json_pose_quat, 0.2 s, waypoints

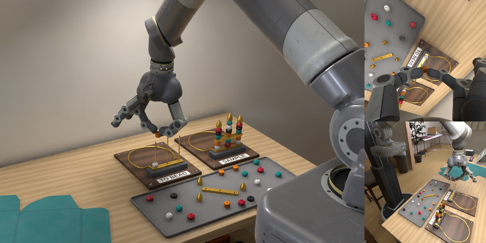R 714 -87 143, 5 2 -100, 94 35 5, 7, tips 0 -17 158, 30 115 164, 0 14 161, -30 115 164. Camera -307 724 782, 68 -60 -42, -65 -76 3
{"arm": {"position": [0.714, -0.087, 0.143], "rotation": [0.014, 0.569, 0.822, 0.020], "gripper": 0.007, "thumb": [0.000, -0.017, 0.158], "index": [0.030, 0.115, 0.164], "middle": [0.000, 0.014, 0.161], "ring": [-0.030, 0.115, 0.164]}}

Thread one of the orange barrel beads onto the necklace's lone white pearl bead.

{"arm": {"position": [0.723, -0.085, 0.140], "rotation": [0.015, 0.585, 0.810, 0.020], "gripper": 0.000, "thumb": [0.000, -0.015, 0.157], "middle": [0.000, 0.010, 0.159]}}
